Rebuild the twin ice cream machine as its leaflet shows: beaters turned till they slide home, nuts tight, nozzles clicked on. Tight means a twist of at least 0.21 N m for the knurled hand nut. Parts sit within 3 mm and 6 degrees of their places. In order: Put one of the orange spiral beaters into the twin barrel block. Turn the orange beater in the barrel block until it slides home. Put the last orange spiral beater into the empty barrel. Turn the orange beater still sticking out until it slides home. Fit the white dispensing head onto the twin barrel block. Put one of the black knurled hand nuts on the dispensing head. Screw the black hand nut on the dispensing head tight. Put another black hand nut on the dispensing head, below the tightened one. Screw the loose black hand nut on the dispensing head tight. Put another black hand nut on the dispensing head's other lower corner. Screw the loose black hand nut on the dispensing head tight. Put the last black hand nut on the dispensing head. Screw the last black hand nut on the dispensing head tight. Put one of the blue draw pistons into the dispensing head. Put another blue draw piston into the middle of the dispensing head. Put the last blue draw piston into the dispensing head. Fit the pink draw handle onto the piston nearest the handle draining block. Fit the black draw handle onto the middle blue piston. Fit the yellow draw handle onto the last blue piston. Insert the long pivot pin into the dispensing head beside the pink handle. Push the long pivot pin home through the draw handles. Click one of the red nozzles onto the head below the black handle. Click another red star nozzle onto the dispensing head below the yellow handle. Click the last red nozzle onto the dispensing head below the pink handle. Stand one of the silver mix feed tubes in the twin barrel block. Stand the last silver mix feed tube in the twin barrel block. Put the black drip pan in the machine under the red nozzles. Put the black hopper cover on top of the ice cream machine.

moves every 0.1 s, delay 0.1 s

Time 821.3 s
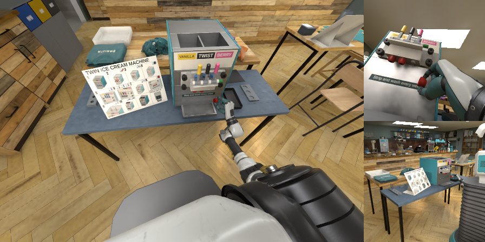C556 R554635385443510581521406526013t515528624i515566626m506545562r490542556l478541551e570623270 E480552

R489492503495496531500
R490493503495496531500
R490494503495496531500
R489494503495496531500
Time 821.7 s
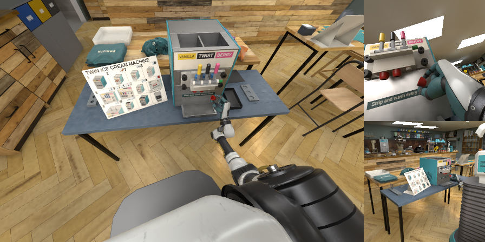C556 R550632386438489578557426535013t515528624i515566626m506545562r490542556l478541551e562625270 E480552

R489494503496496530500
R489495503497495530500
R489496503497494531500
R489496504497494531500
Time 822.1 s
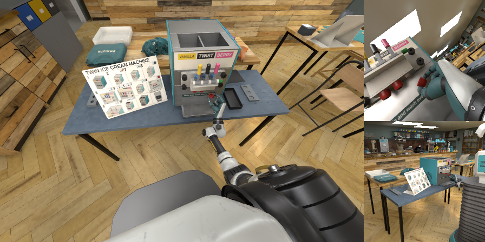C556 R546630387442467574580458543013t515528624i515566626m506545562r490542556l478541551e555627270 E480552

R489495504498495530500
R490496503498495527500
R491496502499495523500
R493498501499496516500
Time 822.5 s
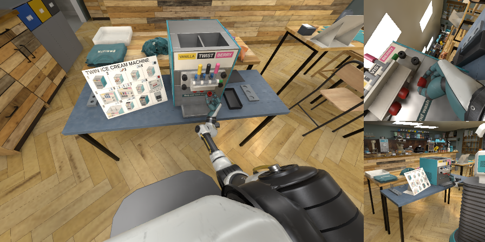C556 R543628389453449572586491550013t515528624i515566626m506545562r490542556l478541551e549628270 E480552

R495497501500498511500
R497498500500499506500
hold
hold
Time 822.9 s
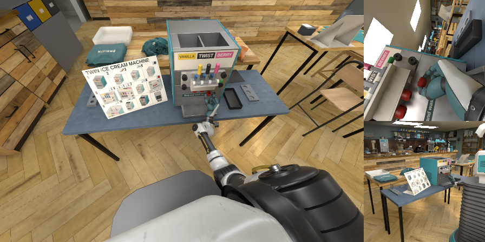C556 R542628389457444571585500552013t515528624i515566626m506545562r490542556l478541551e547628270 E480552

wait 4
R499495500
R498492503
R496488505
R494486506
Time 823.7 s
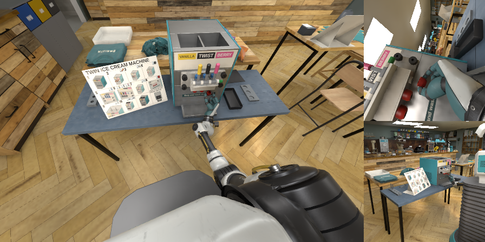C556 R542626390457444571585500552013t515528624i515566626m506545562r490542556l478541551e547628271 E480552

R495488504
R497491502
R499493500
R500493499
